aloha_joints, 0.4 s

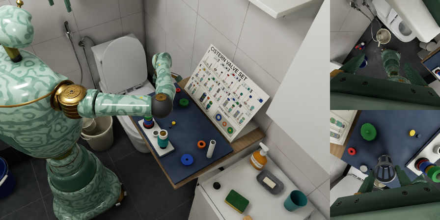R joints 91 67 -96 102 -123 99 75, 443 -379 121, 1 -1 -100, -94 -35 0, 56. L joints 135 38 -113 84 162 -122 83, 478 246 392, 0 0 -100, 0 -100 0, 110. Torso joints 419. Base. Camera -319 -826 1115, 53 30 -79, 50 -87 1
[2.356, 0.668, -1.965, 1.460, 2.835, -2.121, 1.449, 1.00, 1.589, 1.172, -1.670, 1.780, -2.154, 1.722, 1.304, 0.51, 0.419, 0.000, 0.000, 0.000]

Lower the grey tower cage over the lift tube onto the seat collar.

[2.357, 0.668, -1.965, 1.461, 2.835, -2.121, 1.450, 1.00, 1.766, 1.243, -1.666, 1.883, -2.157, 1.933, 0.988, 0.46, 0.419, 0.000, 0.000, 0.000]
